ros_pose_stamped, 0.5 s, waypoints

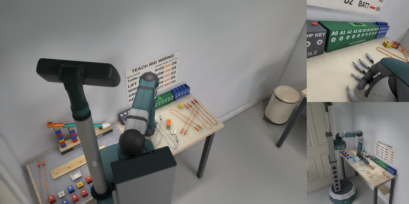R 456 -204 11, 29 20 -94, 56 -83 0, 14, tips 17 26 107, 17 67 108, 6 43 74. Base. Camera -613 160 1449, 66 -24 -71, -34 -94 1
pose: {position: {x: 0.4557, y: -0.2037, z: 0.0115}, orientation: {x: -0.942, y: -0.286, z: -0.170, w: 0.053}}
gripper: {position: 0.0144}
thumb: {thumb_x: 0.0174, thumb_y: 0.0260, thumb_z: 0.1065}
index: {index_x: 0.0175, index_y: 0.0675, index_z: 0.1080}
middle: {middle_x: 0.0064, middle_y: 0.0435, middle_z: 0.0740}
base: {forward: 0.0000, left: 0.0000, turn_left: 0.000}

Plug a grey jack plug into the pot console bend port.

pose: {position: {x: 0.4570, y: -0.2035, z: -0.0060}, orientation: {x: -0.941, y: -0.283, z: -0.175, w: 0.054}}
gripper: {position: 0.0069}
thumb: {thumb_x: 0.0174, thumb_y: 0.0310, thumb_z: 0.1065}
index: {index_x: 0.0175, index_y: 0.0625, index_z: 0.1080}
middle: {middle_x: 0.0064, middle_y: 0.0438, middle_z: 0.0735}
